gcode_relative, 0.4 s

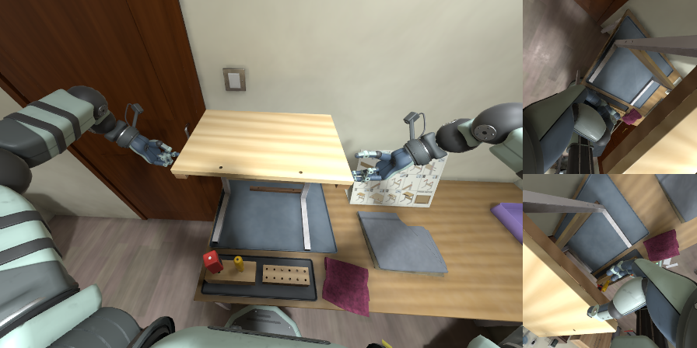R 491 -215 485, 0 99 -13, 1 -13 -99, 63, tips 13 3 105, 20 78 105, 5 78 105, -8 34 56. L 515 311 456, 0 -99 -15, -3 -15 99, 0, tips 17 -37 68, 15 -38 104, 5 -37 62, -8 -34 55. Base. Head 6 48. Camera 133 8 822, 67 6 -74, 10 -100 0

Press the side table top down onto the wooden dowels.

T1 G91 G1 X-8.4 Y26.7 Z5.4 A0.6 B0.1 C-0.1 S62.4
T1 M100 (thumb) 0.1 -1.2 0.0
T2 G91 G1 X0.0 Y0.1 Z-0.1
